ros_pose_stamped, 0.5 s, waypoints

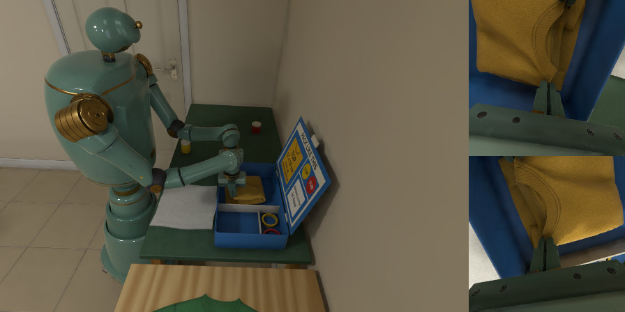R 505 -79 814, 9 12 -99, 99 -5 9, 2. L 498 58 818, 10 -10 -99, -99 -2 -10, 3. Base. Camera 473 -859 1597, 3 80 -59, 100 1 5
right_pose: {position: {x: 0.5046, y: -0.0788, z: 0.8144}, orientation: {x: -0.719, y: -0.691, z: -0.075, w: 0.009}}
right_gripper: {position: 0.0020}
left_pose: {position: {x: 0.4985, y: 0.0584, z: 0.8181}, orientation: {x: 0.711, y: -0.700, z: 0.072, w: 0.001}}
left_gripper: {position: 0.0029}
base: {forward: 0.0000, left: 0.0000, turn_left: 0.000}

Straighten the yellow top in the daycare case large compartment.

right_pose: {position: {x: 0.5041, y: -0.0787, z: 0.7963}, orientation: {x: -0.721, y: -0.690, z: -0.057, w: 0.025}}
right_gripper: {position: 0.0000}
left_pose: {position: {x: 0.4983, y: 0.0577, z: 0.8003}, orientation: {x: 0.712, y: -0.699, z: 0.058, w: 0.016}}
left_gripper: {position: 0.0034}
base: {forward: -0.0003, left: 0.0006, turn_left: 0.000}
